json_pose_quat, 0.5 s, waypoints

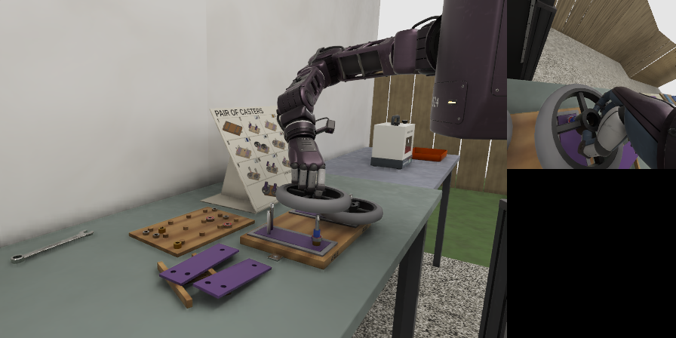R 316 -82 111, 0 0 -100, -25 97 0, 18, tips 13 17 91, 14 59 92, 5 38 53, -8 36 47, -19 35 43. Base. Camera 363 586 307, 10 -97 -21, -99 -10 1
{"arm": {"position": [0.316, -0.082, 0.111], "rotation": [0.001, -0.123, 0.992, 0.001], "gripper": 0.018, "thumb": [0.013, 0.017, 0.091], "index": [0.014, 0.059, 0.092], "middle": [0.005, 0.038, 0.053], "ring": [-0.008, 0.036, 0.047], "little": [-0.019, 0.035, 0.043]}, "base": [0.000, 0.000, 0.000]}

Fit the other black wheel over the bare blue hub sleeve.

{"arm": {"position": [0.303, -0.062, 0.109], "rotation": [0.001, -0.141, 0.990, 0.001], "gripper": 0.004, "thumb": [0.013, 0.025, 0.088], "index": [0.016, 0.049, 0.088], "middle": [0.005, 0.038, 0.054], "ring": [-0.009, 0.036, 0.048], "little": [-0.018, 0.035, 0.043]}}
